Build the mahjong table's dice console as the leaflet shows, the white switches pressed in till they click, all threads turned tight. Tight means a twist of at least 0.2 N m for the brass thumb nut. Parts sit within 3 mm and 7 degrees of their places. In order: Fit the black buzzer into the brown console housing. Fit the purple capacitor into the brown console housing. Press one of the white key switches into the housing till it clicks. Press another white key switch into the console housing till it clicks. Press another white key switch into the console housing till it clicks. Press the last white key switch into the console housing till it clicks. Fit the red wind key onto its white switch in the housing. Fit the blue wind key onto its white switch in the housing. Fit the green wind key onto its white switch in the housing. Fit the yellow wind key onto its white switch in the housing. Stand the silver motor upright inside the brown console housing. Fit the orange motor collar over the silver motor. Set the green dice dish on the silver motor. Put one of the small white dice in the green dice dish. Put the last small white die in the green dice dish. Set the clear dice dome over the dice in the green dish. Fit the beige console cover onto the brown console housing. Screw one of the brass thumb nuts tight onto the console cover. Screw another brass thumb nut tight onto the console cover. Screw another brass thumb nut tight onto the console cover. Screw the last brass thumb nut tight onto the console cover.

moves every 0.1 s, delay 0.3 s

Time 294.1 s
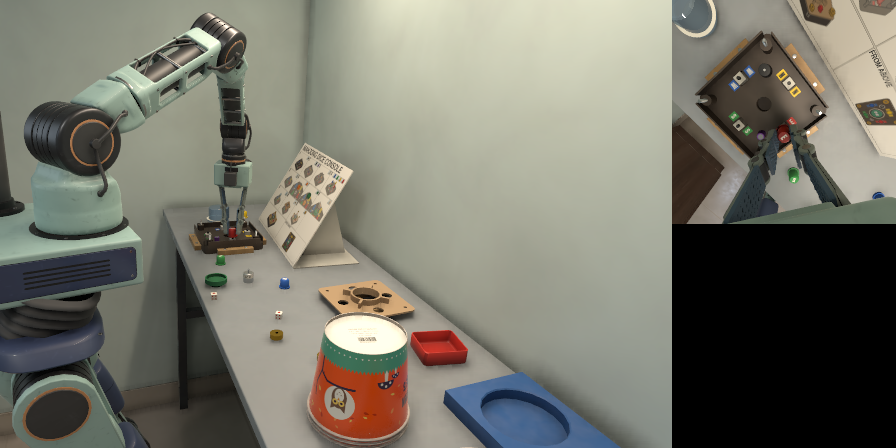C518 R434616597501600500600499500021e437495526

R500503500
hold
hold
R501501500500500500510
R501501500500500500507
hold
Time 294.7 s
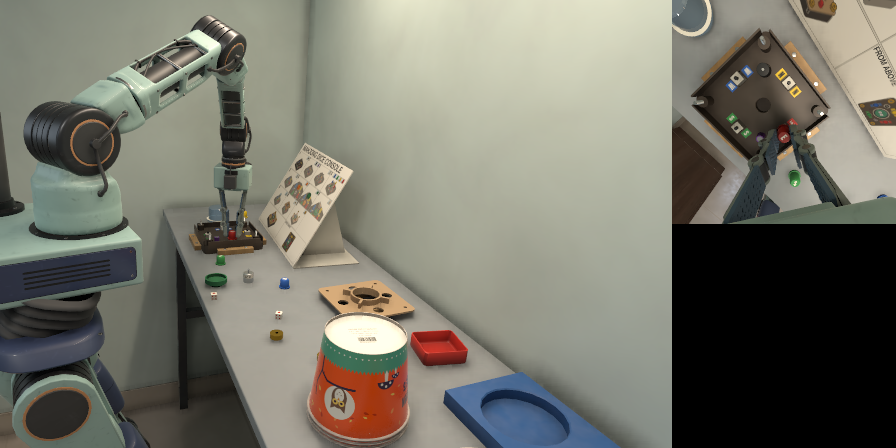C518 R434617597501600500600499499021e437496526

R500500500
R500495500
R500482500
R503471496500501500500
R511471484500504500500
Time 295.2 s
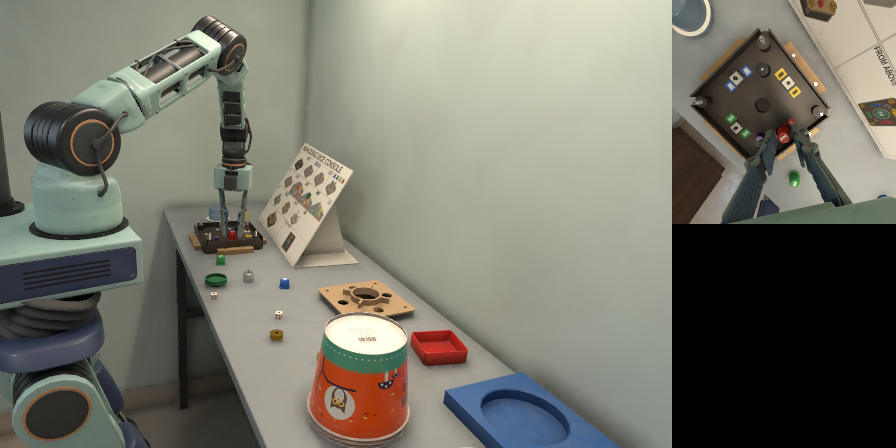C518 R434617597501600500600499499028e437496526

R519478471500506501508
R525486463500507501500
R528492459500507500500e515479470
R529497458499507500500
R530500457499507500500
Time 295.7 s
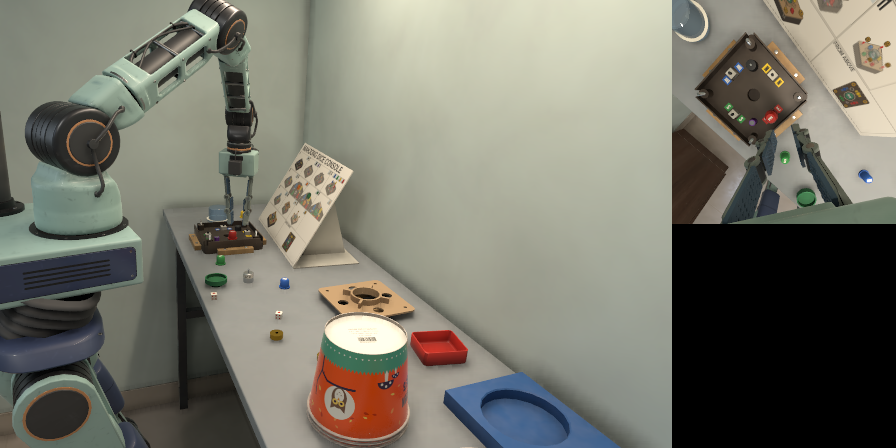C518 R443604584500600501599500490036e440483515

R529503457499506500500
R529504457500506500500
R529506458500507500500
R529508458499507500500
R528510459499506500500
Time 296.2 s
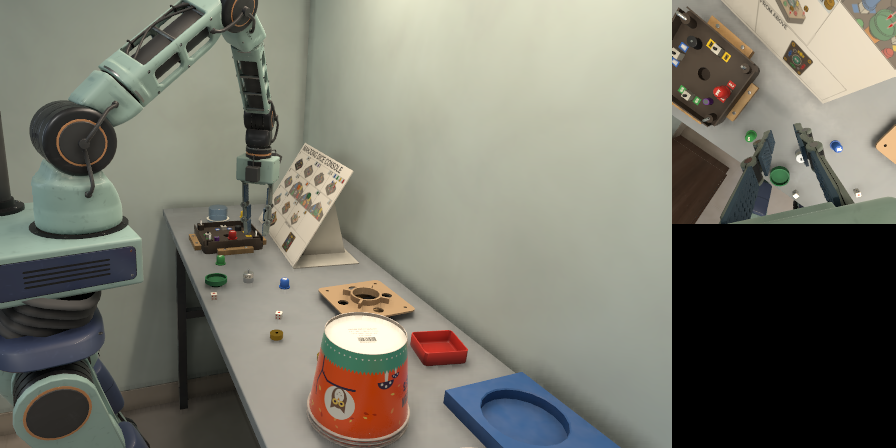C518 R458604563501600500598499479036e446475500

R527513460500506500500
R525519463500506500500
R520523471499505500500
R511523484499503500500
R504519495
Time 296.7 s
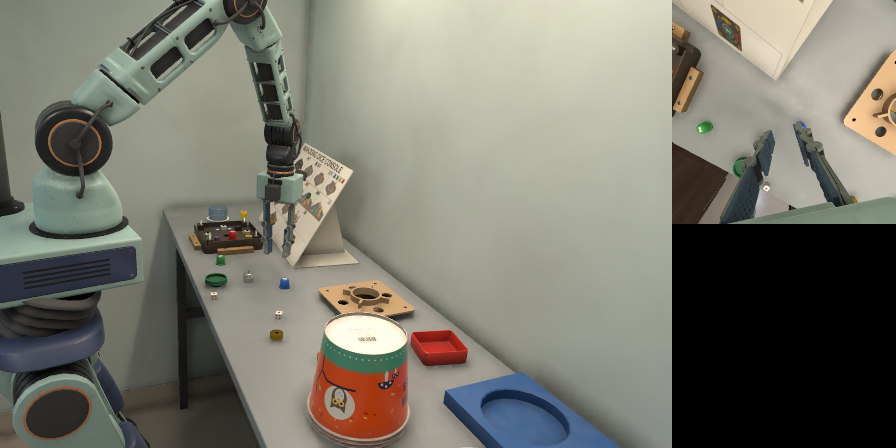C518 R473611541500600501594500467036e453474489

R500511499
hold
hold
hold
hold
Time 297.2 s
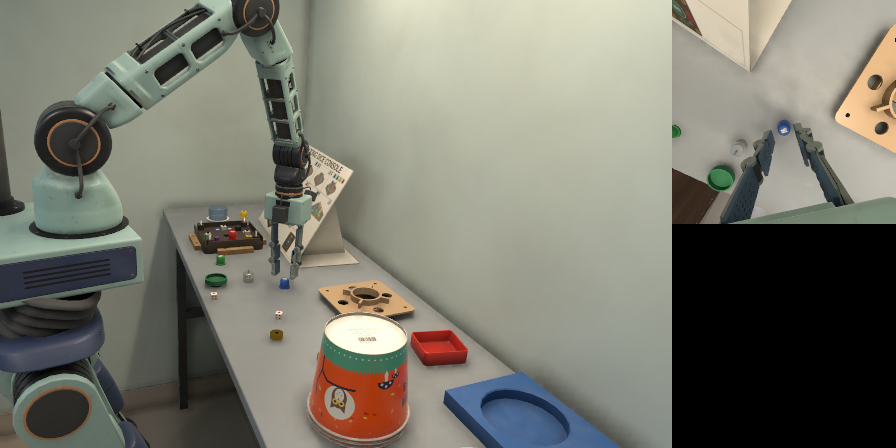C518 R476619537500600500594500465036e456478491

R500506500
R501512501
R501514501500499500500
R501511501
R500506500
hold
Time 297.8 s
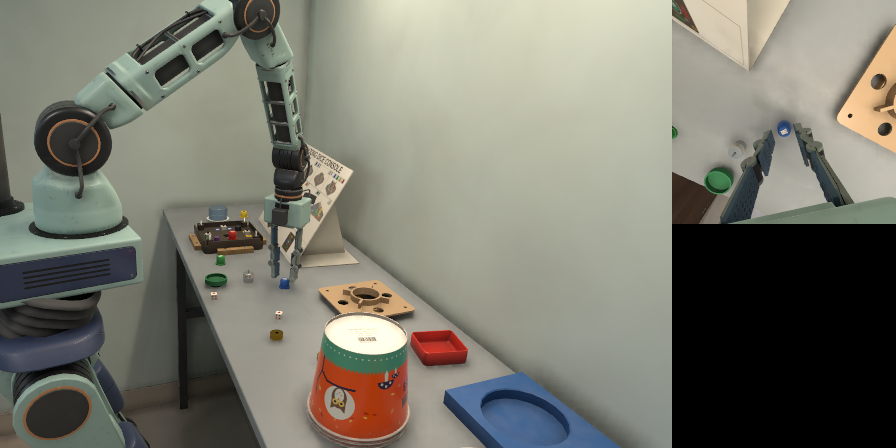C518 R476623537500600500594500465036e457481493

hold
R500499500500500500481
Re502501497
hold
hold
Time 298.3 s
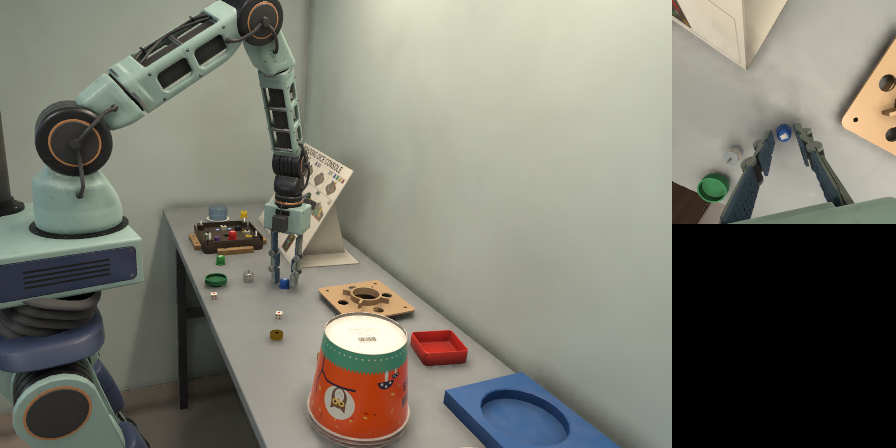C518 R476625538500600500594500466036e458482493

R500498500
R500487500
R500474500500500500495
R500466501
R500464501
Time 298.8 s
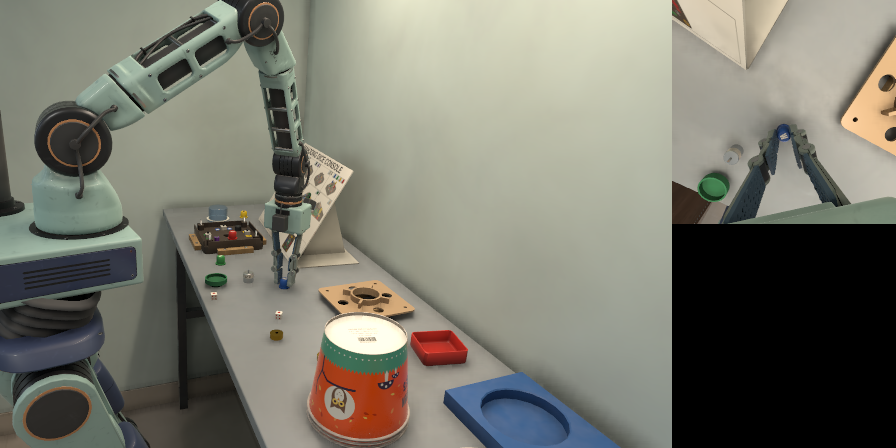C518 R476624537500600500594500466021e457480491

R500470500
R500479500
R500490500
R500497500
hold
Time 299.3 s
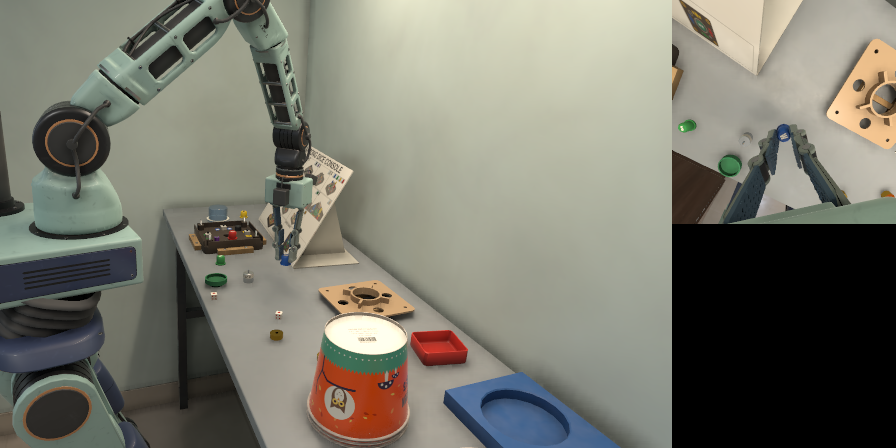C518 R476606538501600500594499466021e452471485

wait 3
B500501500
B500504500
B501508500
B501512500
B501516500
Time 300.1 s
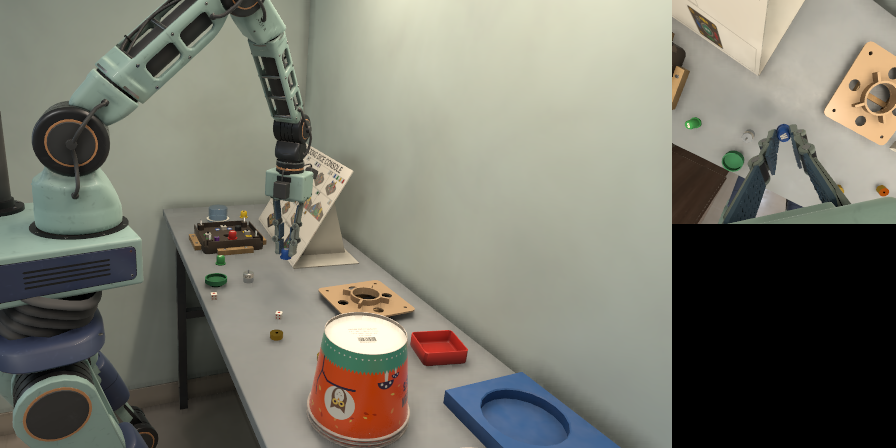C518 R476605538500600500594500465021e451471485

B501520500
B501524500
B502527500
B502529500
B502532500
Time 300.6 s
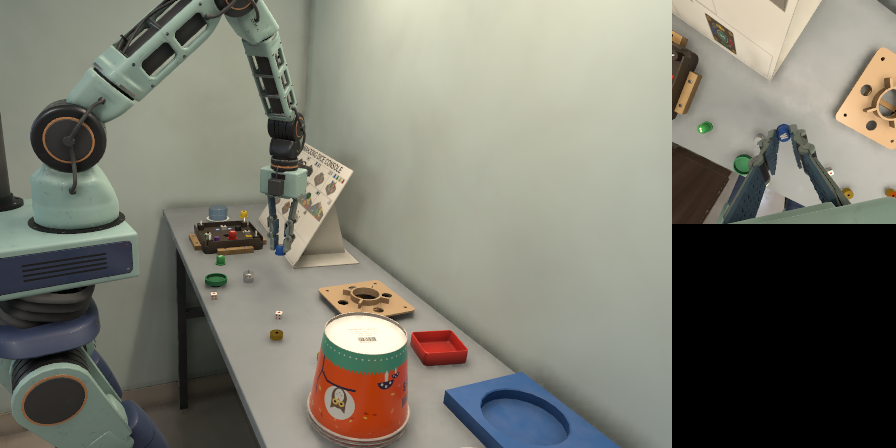C518 R471605546500600500594500466021e446471493

B502534500
B502536501
B502537501
B503538500
B503538500
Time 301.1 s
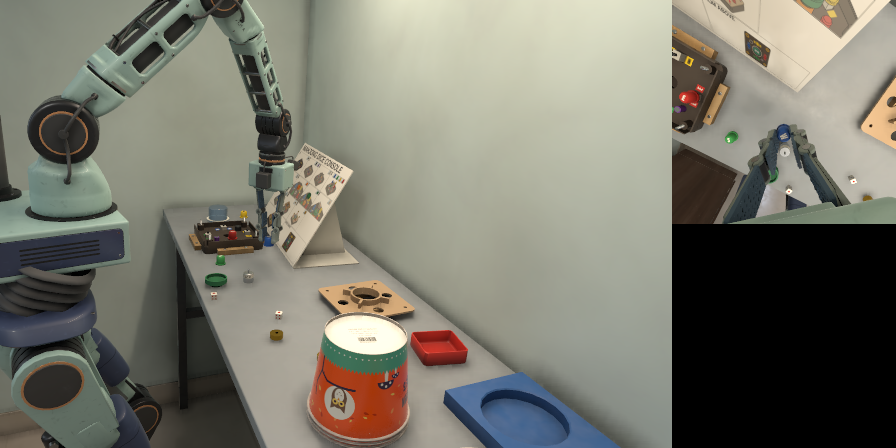C518 R461605561500600500594500466021e437471508

B503538500
B502538500
B502537500
B502535500
B502534500
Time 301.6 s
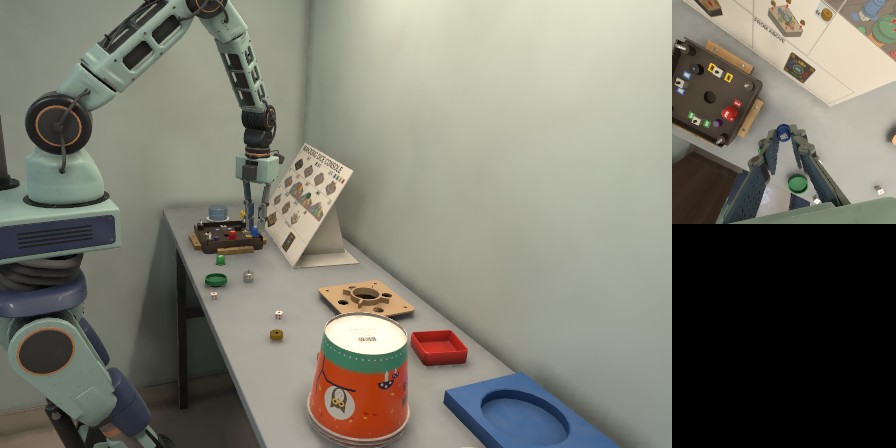C518 R450605579500600500594500466021e426471525

B502532500
B502529501
B502526501
B502522500
B501519500
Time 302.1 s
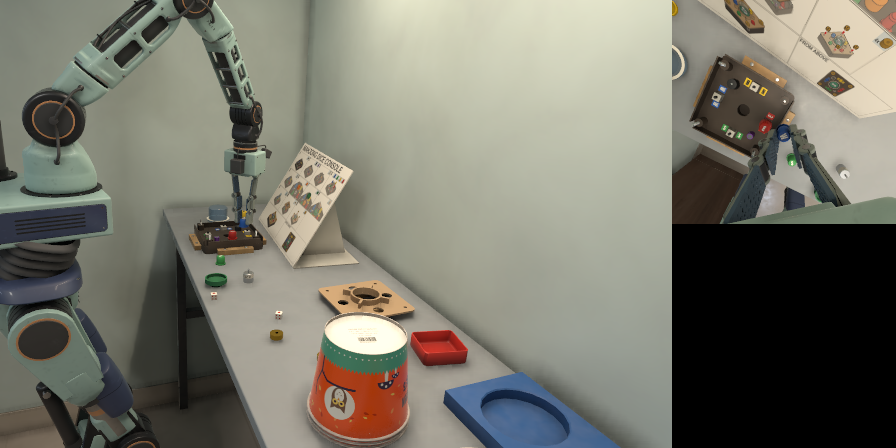C518 R441605594500600500594499466021e416471540

B501515500
B501511500
B500507500
hold
hold
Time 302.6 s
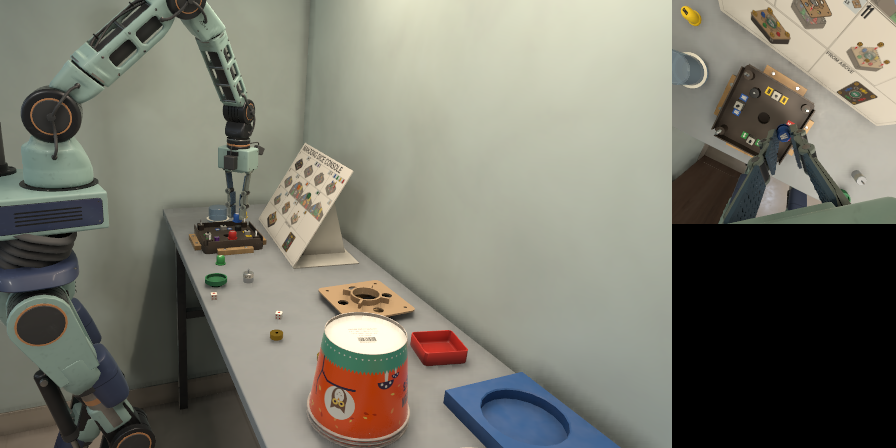C518 R435605602500600500594499466021e411471549

hold
hold
hold
hold
R493497512500489500500
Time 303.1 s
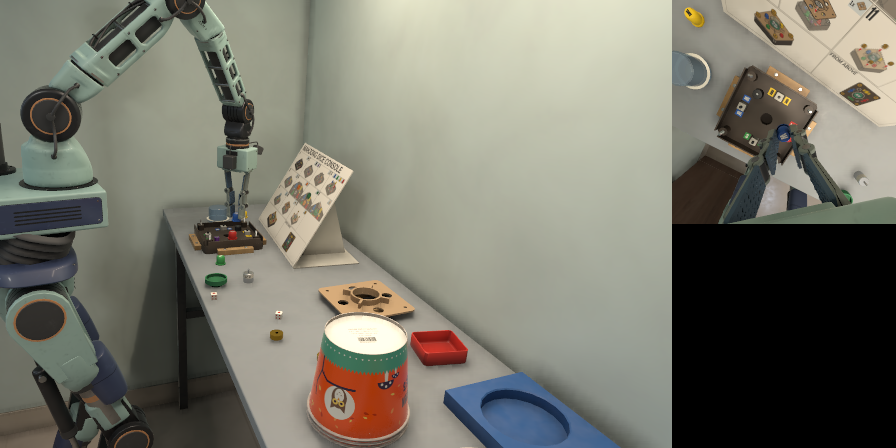C518 R435605602500600500594500466021e411471549

R484495526500477500500
R478496536500470499500
R476501539500469499500
R479511534500473500500
R484520526500480500500
R492522514501489500500
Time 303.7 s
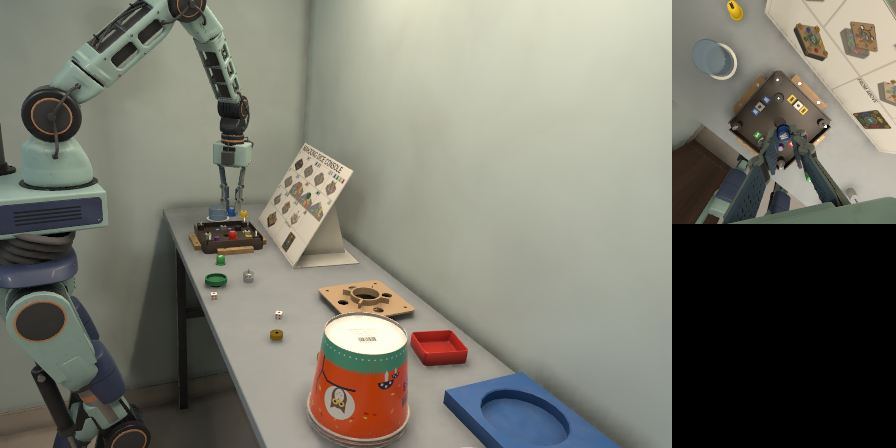C518 R426604616501600499600499505021e410473555

R497520505501496500500
R500512500
hold
hold
hold
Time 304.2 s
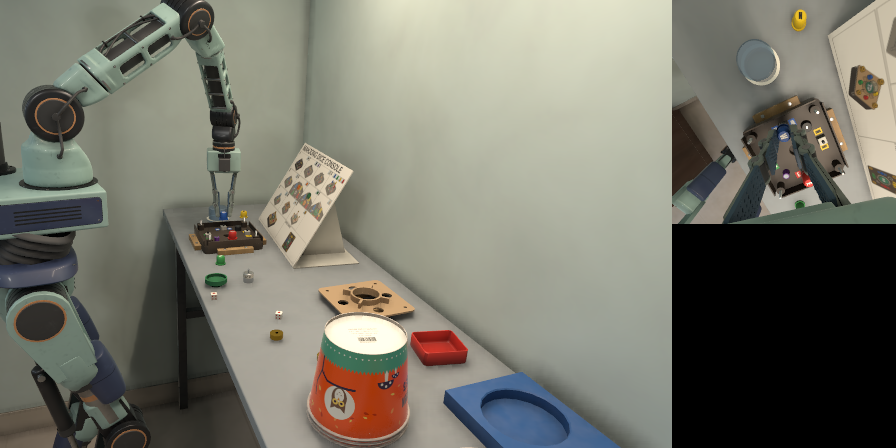C518 R422614623501600500597499525021e413481563

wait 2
R500502499
R500504498
R500506499
R500506500
R500506500
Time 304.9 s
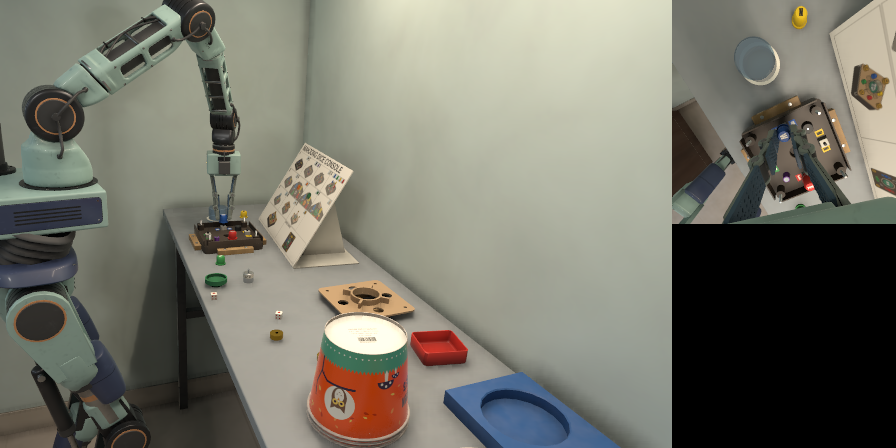C518 R422615623501600500597499524021e413481563

R500505500
R500503500
hold
hold
R500501500500500500510
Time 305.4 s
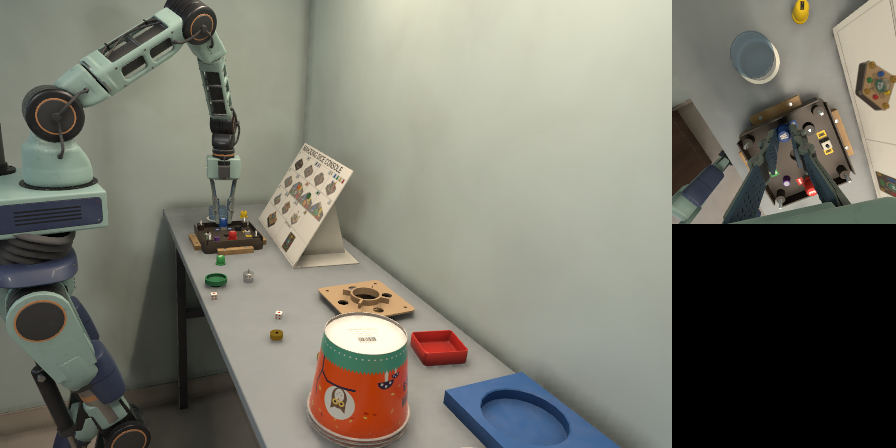C518 R422617623501600500597499524021e413483564

R500501500500500500507
hold
hold
R500492500
R501478500
R502470492500502500500
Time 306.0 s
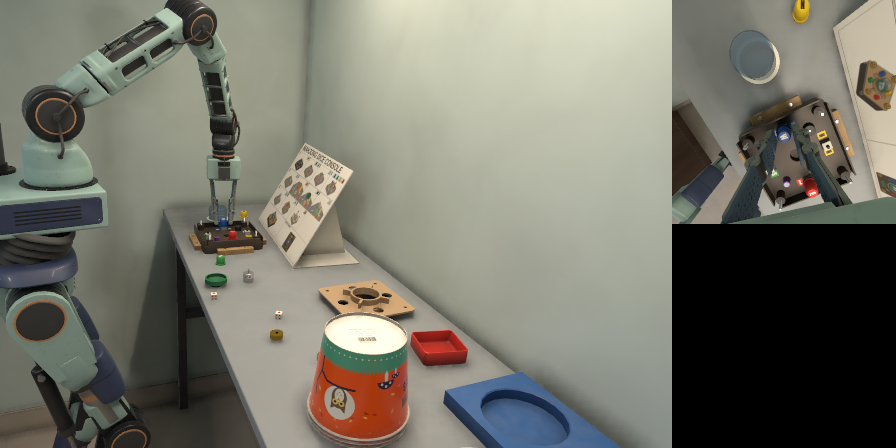C518 R422617623501600500597499524028e413483564

R503472479500505500500
R504480467500507501508
R506488458500508501500e496481469
R507495453500508500500e497484469
R507499452499508500500e496486472
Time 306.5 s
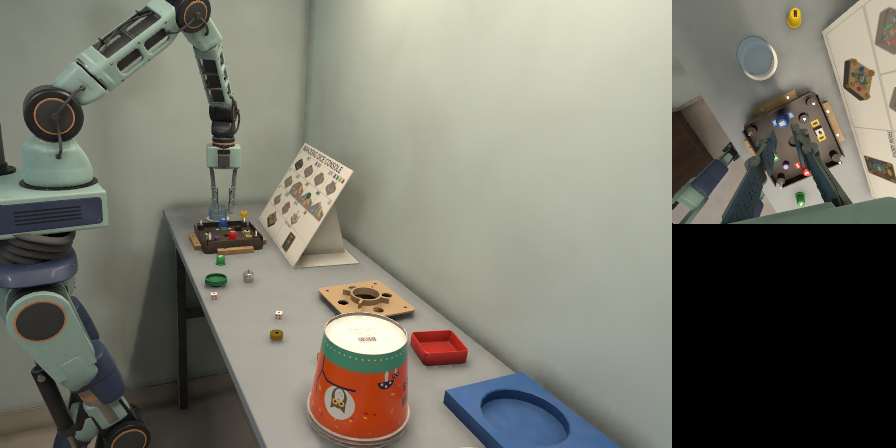C518 R423606617501600500598499520028e410473555

R507502452499508501500e496488475
R507506451499508501500
R507509452500508500500
R507512454500508500500
R507516457499507500500
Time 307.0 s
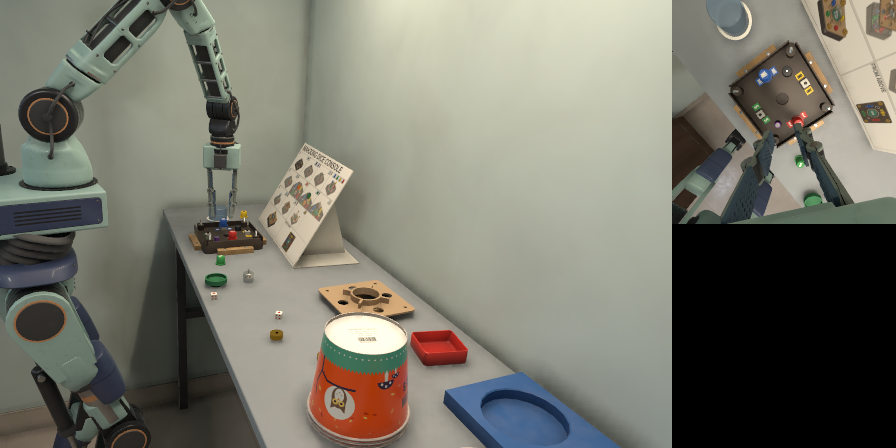C518 R427604591501600500600499505036e408465540

R506523462499506500500
R503525474499505500500
R501522488
R500515497
R500507500
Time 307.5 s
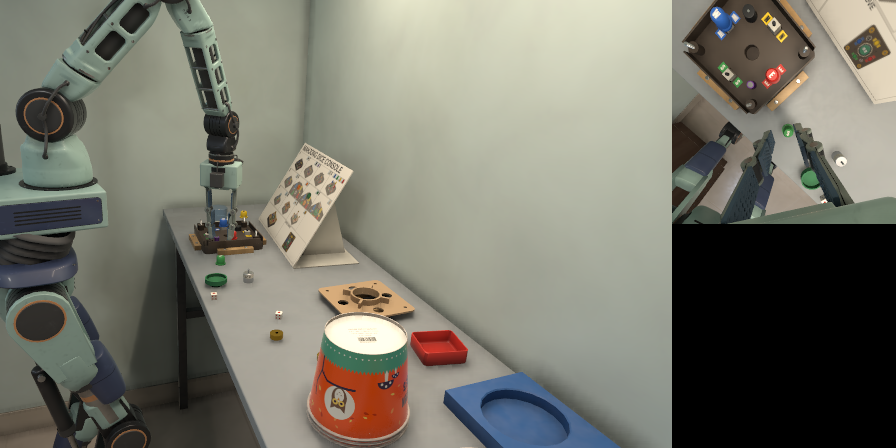C518 R431614569500600500600500492036e411466534

hold
hold
R501506500
R500512500
R500513501
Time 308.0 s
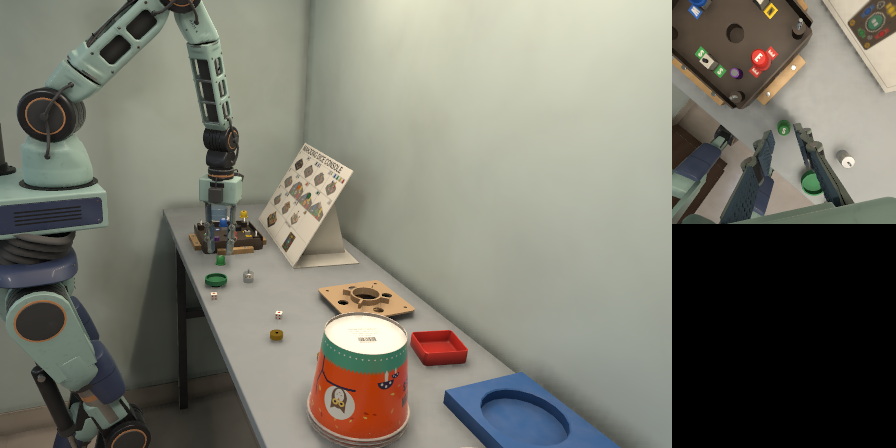C518 R431619567501600499600499490036e413469537

R500510500500499500481
R500506500
hold
hold
R500497500500501500500
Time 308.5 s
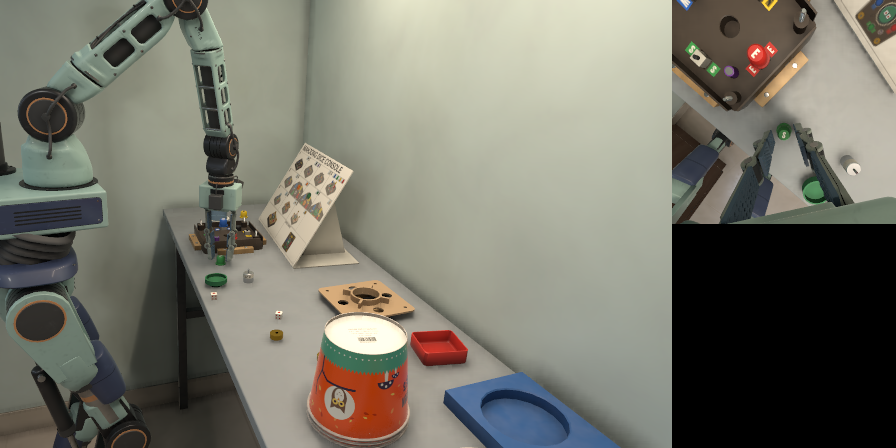C518 R431624567500600499600500491030e416472541

R499486503500502500500
R497473508500505500495
R492467520500510500500
R486469532500516500500
R482475541500519500500
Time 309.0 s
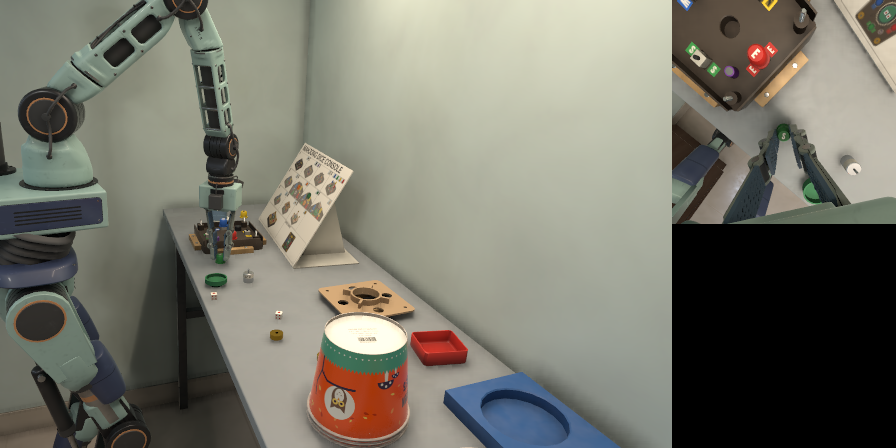C518 R431620568501600499599499489021e412468538

R481481544500519501500e484494518
R481488546500519501500e489499522
R481495546501520500500e491503527
R482505541501519500500
R485513533501516500500
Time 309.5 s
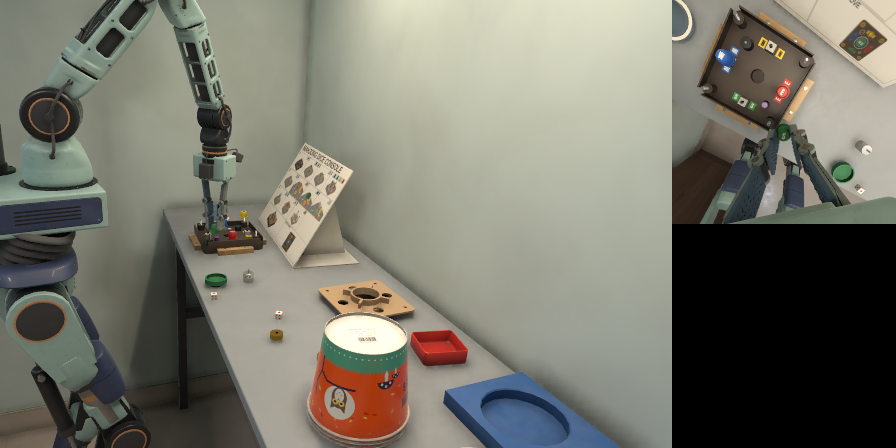C518 R421606589501600499590499456021e401463546

R491519520501509500500
R497520507500503500500
R500513500
hold
hold
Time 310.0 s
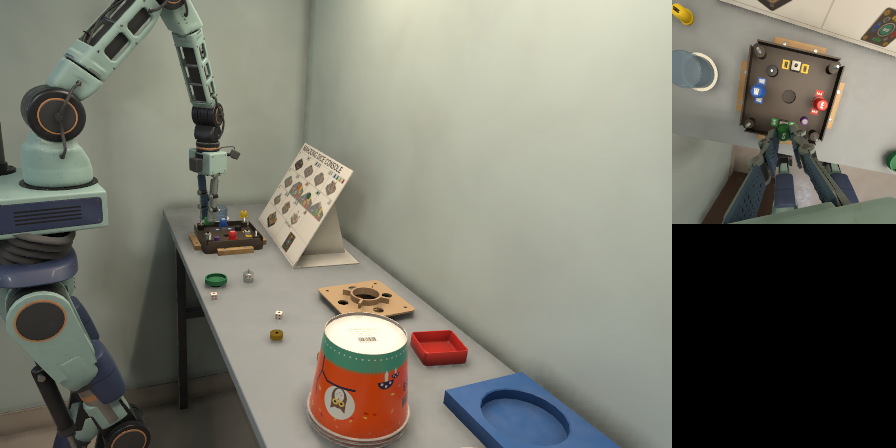C518 R414613604501600499577499436021e400468560

hold
hold
R500501500
R500503499
R500505499
R500506500
